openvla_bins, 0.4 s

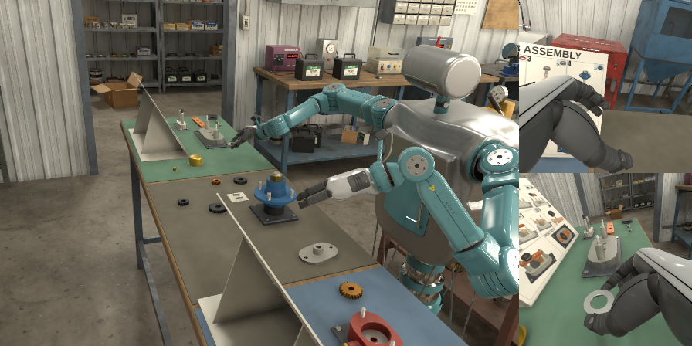R -107 -119 1738, -80 58 16, -12 -41 90, 24, tips 16 19 124, 15 72 125, 6 44 63. L 128 50 957, -51 32 80, 79 -20 58, 70, tips 15 -4 125, 21 -90 126, 4 -90 125. Base. Camera 657, 6 -91 -40

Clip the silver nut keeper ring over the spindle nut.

146 137 76 130 77 106 24 128 127 128 128 129 128 128 128 128 128 128 128 128 128 128 188 128 128 128 128 128 128 128 128 128 128 128 128
